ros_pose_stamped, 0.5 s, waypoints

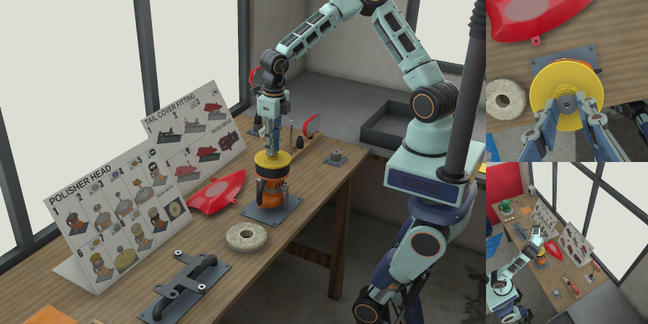R 456 195 233, 0 0 -100, 2 -100 0, 27. Base. Camera -304 1548 1093, 47 -72 -51, -84 -54 -1
pose: {position: {x: 0.4557, y: 0.1954, z: 0.2329}, orientation: {x: 1.000, y: 0.008, z: 0.002, w: 0.002}}
gripper: {position: 0.0273}
base: {forward: 0.0000, left: 0.0000, turn_left: 0.000}

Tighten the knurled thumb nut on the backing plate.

pose: {position: {x: 0.4541, y: 0.1943, z: 0.2340}, orientation: {x: 0.859, y: -0.511, z: 0.005, w: 0.004}}
gripper: {position: 0.0234}
